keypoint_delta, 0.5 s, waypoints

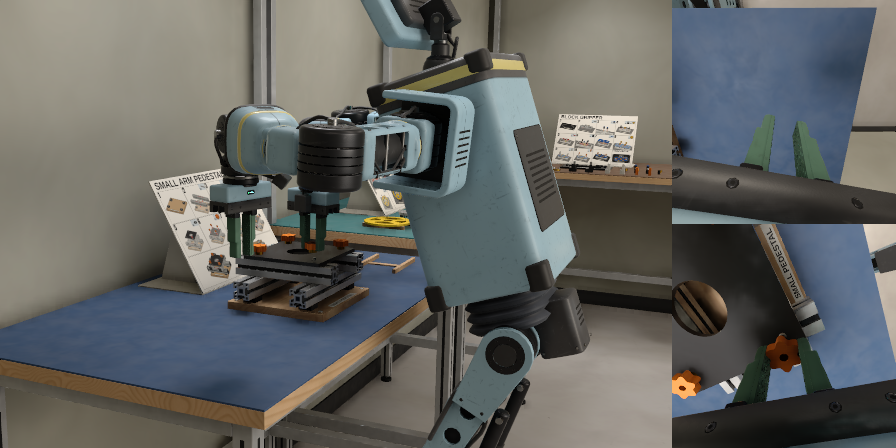R -47 367 1815, 0 100 1, 78 1 -62, 30. L -167 313 1490, 0 100 0, -62 0 -79, 22. Base. Camera 525, 0 17 98, 100 -1 0

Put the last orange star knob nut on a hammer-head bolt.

R503516506524501481475500514 L500500501 B500500500
